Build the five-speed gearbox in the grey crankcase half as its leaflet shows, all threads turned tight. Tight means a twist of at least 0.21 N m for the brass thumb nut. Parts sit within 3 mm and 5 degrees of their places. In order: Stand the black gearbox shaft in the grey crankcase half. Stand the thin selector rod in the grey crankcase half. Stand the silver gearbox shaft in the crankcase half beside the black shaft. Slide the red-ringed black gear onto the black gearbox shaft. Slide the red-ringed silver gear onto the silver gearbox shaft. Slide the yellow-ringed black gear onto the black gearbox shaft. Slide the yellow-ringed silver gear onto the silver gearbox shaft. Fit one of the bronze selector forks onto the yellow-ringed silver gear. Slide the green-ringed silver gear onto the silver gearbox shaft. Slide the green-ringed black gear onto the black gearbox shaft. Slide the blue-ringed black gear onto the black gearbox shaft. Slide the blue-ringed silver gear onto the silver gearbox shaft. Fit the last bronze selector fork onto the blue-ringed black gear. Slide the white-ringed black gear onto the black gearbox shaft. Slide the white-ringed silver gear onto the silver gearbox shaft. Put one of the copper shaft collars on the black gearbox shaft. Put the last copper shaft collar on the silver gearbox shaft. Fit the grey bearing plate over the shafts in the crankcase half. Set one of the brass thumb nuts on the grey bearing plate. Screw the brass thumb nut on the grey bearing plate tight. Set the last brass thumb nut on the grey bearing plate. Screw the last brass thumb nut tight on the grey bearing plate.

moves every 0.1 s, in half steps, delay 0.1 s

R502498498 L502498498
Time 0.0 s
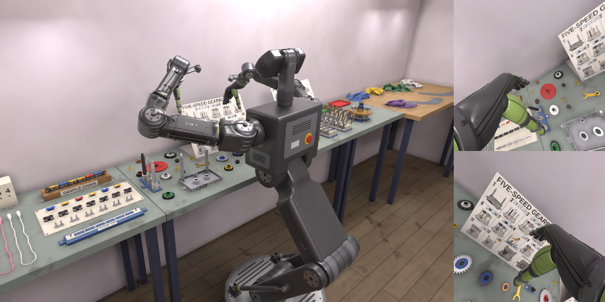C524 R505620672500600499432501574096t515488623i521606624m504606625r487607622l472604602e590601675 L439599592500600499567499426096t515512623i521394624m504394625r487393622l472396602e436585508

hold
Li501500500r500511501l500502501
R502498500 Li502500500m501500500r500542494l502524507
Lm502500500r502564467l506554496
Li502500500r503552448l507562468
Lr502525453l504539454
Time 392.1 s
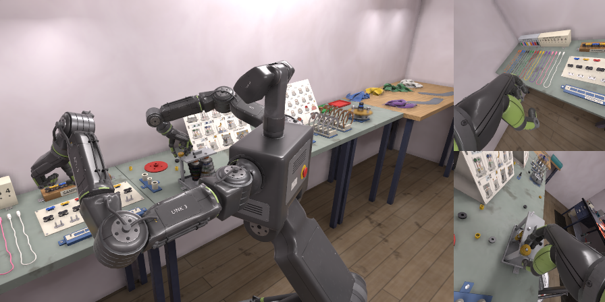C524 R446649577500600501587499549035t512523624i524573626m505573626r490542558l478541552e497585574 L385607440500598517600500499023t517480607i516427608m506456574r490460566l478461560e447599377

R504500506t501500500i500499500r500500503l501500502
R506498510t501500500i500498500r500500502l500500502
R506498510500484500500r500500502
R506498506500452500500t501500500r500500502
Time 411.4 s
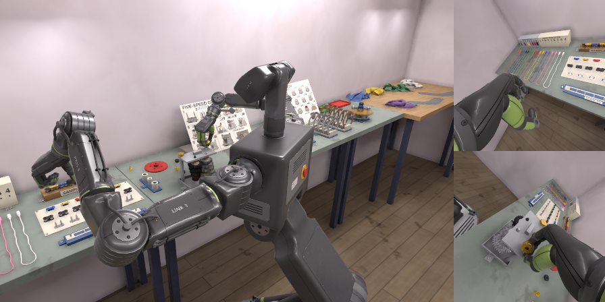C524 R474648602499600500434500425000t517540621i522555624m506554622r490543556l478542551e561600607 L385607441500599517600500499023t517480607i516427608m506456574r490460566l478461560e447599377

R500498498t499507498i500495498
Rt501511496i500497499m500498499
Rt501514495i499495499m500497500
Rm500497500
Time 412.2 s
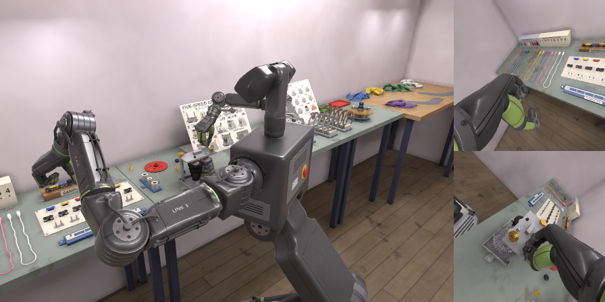C524 R474648602499600500433500425000t516541622i523552623m505549622r490543556l478542551e561600607 L386607441500599517600500499023t517480607i516427608m506456574r490460566l478461560e447599377

R506502502498588498500m500497499
R502502498498588502500t501511496i498494498
R498500498500584502500t501511496m500498500
R496500498500582500500
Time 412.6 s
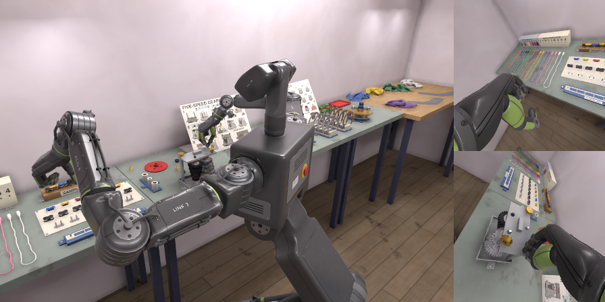C524 R475648602500600500404500473000t516545621i523549623m505547621r490543556l478542551e573599606 L386607441500599517600500499023t517480607i516427608m506456574r490460566l478461560e447598377

R496500500500580500500i499494498m500497499
R496500502500584502500t502512495e488488501
R494500504500586502500m500497499
R496500504500592500500m500497499
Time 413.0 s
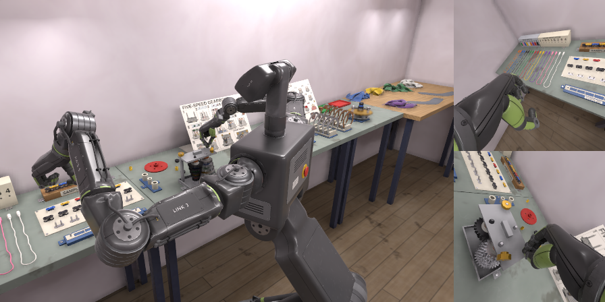C524 R475648601500600500405501532000t516545621i523548623m505546621r490543556l478542551e574598606 L386607440500598517600500499023t517480607i516427608m506456574r490460566l478461560e447599377

R496500506500596500500t502513495i498495498
R496500508502572500500m500497499e438478503
R496500510502534500500e470488501
Ri499495498m500497498e490498500
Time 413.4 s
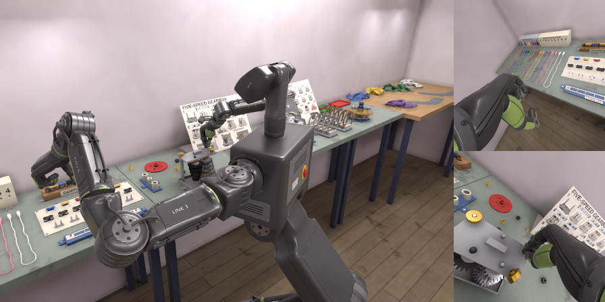C524 R475648600500600499437501578000t516545622i523547623m506546622r490543556l478542551e563595607 L386607440500598517600500499023t517480607i516427608m506456574r490460566l478461560e447599377

R501500512t502514494m500497498
hold
hold
Rt501515494
